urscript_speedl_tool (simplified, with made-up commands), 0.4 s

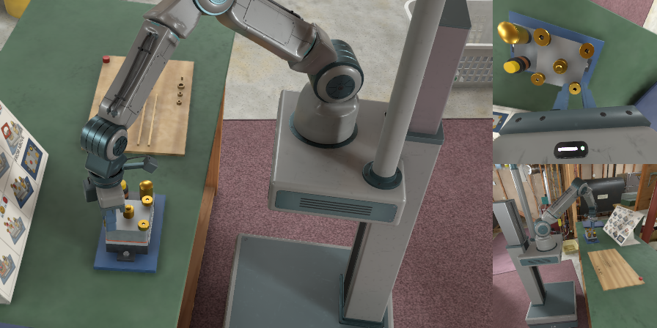R -191 1180 1073, 0 100 -1, 34 -1 -94, 22. Base. Camera 1286, 5 68 73, 100 -8 0

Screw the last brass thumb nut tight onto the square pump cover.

speedl(in_tool([-0.001, 0.001, 0.000, 0.00, -0.01, 0.75]), a=5)
rq_move(229)
set_base([0.000, 0.000, 0.000])
